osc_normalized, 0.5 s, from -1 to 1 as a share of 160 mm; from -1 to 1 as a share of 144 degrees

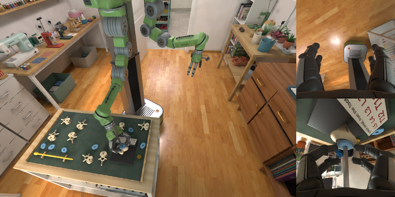R 398 -601 97, 62 -16 -77, 27 96 1, 33, tips 18 -24 131, 18 25 130, -18 22 130, -18 -22 130. L 469 195 221, 0 0 -100, 0 -100 0, 126, tips 18 74 147, 18 -74 147, -18 -74 147, -18 74 147. Base. Camera 752 -753 877, -45 53 -72, 80 60 -6

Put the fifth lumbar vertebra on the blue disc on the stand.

[0.000, 0.000, 0.000, 0.000, 0.000, 0.000, 0.31, 0.000, -0.032, 0.001, 0.000, 0.018, -0.001, 0.000, 0.035, 0.000, 0.000, -0.034, 0.000, 0.000, 0.000, 0.000, 0.000, 0.000, 0.000, -1.00, 0.000, 0.000, 0.000, 0.000, 0.000, 0.000, 0.000, 0.000, 0.000, 0.000, 0.000, 0.000, 0.000, 0.000, 0.000]
